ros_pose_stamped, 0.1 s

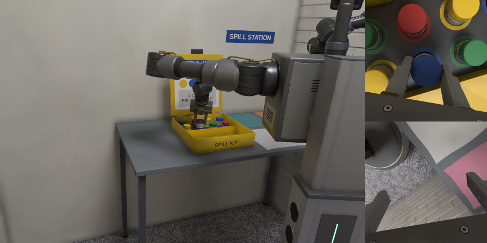R 409 -109 1080, 0 0 -100, 100 -8 0, 110. L 492 387 877, 34 -3 -94, -10 -99 0, 39. Base. Camera -846 469 1340, 94 1 -33, 2 -100 4
right_pose: {position: {x: 0.4094, y: -0.1093, z: 1.0803}, orientation: {x: 0.736, y: 0.677, z: -0.003, w: 0.001}}
right_gripper: {position: 0.1100}
left_pose: {position: {x: 0.4925, y: 0.3871, z: 0.8773}, orientation: {x: 0.983, y: -0.051, z: 0.173, w: 0.007}}
left_gripper: {position: 0.0390}
base: {forward: 0.0000, left: 0.0000, turn_left: 0.000}

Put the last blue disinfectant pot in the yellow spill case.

right_pose: {position: {x: 0.4095, y: -0.1093, z: 1.0803}, orientation: {x: 0.737, y: 0.676, z: -0.003, w: 0.001}}
left_pose: {position: {x: 0.4929, y: 0.3863, z: 0.8736}, orientation: {x: 0.983, y: -0.051, z: 0.174, w: 0.007}}
left_gripper: {position: 0.0363}
